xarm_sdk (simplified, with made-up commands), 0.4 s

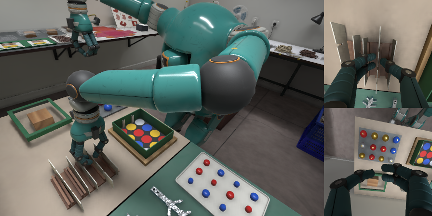R 445 -193 239, 0 0 -100, -41 91 0, 13, tips 0 -15 130, 12 15 130, -12 15 130. L 550 135 48, 7 1 -100, -98 -21 -7, 8, tips 0 13 145, 12 -12 147, -12 -12 147. Base. Camera 601 502 478, -52 -63 -58, -81 58 10
right.set_servo_cartesian([444.6, -193.0, 238.9, -179.9, -0.1, -155.7])
right.set_gripper_position(88)
right.move_thumb(0.0, -15.5, 129.7)
right.move_index(11.5, 14.6, 130.5)
right.move_middle(-11.5, 14.6, 130.5)
left.set_servo_cartesian([549.8, 134.7, 47.6, -175.8, -0.5, -78.0])
left.set_gripper_position(54)
left.move_thumb(0.0, 12.7, 145.1)
left.move_index(11.5, -12.4, 146.7)
left.move_middle(-11.5, -12.4, 146.7)
base.move(0.0, 0.0, 0.0)

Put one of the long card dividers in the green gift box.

right.set_gripper_position(87)
right.move_thumb(0.0, -15.4, 129.7)
right.move_index(11.5, 14.7, 130.4)
right.move_middle(-11.5, 14.7, 130.4)
left.set_servo_cartesian([549.7, 134.5, 47.9, -175.8, -0.5, -78.0])
left.set_gripper_position(0)
left.move_thumb(0.0, 8.8, 145.1)
left.move_index(11.5, -7.4, 146.7)
left.move_middle(-11.5, -7.4, 146.7)
base.move(-0.2, -0.1, 0.0)
